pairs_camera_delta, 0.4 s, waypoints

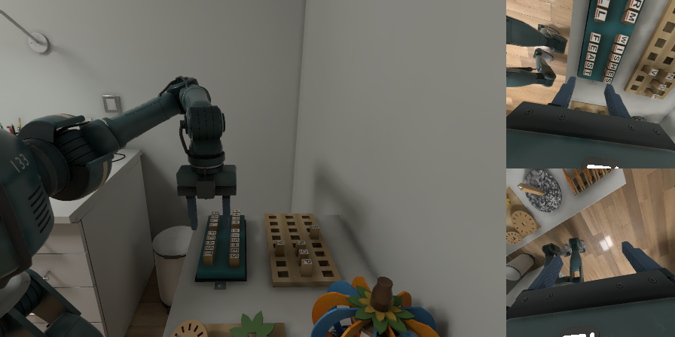R -210 148 5, -1 93 36, -22 35 -91, 110. L -89 112 598, 0 93 36, 100 -1 3, 54. Base. Camera 432, 1 -93 -36

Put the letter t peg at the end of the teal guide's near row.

R: position x=+0 y=+0 z=+0 | L: position x=+21 y=-60 z=-14 rotation rx=+0.3 ry=+0.0 rz=+0.0 grip=+54
